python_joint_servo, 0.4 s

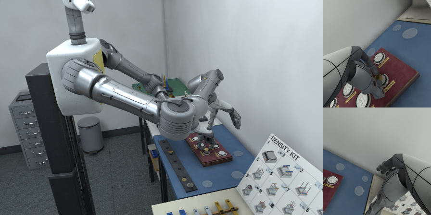R joints 61 47 -57 101 -137 79 -116, 647 -116 273, 0 0 -100, 100 0 0, 104, tips 9 -10 133, 25 112 135, 7 113 135, -11 113 131. L joints 45 29 -82 93 9 -66 89, 609 42 53, 1 0 -100, -100 6 -1, 7, tips 17 -35 122, 18 -67 124, 7 -48 68, -11 -46 61. Torso joints 906. Base. Camera 335 -1167 851, 4 91 -40, 100 -7 -6
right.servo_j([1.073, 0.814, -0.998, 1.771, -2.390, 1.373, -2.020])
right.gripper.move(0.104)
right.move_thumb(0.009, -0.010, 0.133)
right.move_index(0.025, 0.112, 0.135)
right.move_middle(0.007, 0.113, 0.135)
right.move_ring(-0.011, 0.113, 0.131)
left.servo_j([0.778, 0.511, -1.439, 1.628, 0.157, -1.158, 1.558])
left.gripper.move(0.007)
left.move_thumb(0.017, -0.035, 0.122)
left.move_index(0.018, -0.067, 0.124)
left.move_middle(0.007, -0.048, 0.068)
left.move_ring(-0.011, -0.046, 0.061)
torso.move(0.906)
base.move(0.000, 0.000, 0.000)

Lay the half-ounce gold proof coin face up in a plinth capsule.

left.servo_j([0.768, 0.494, -1.442, 1.593, 0.143, -1.138, 1.560])
left.gripper.move(0.000)
left.move_thumb(0.018, -0.047, 0.118)
left.move_index(0.020, -0.055, 0.119)
left.move_ring(-0.011, -0.046, 0.060)
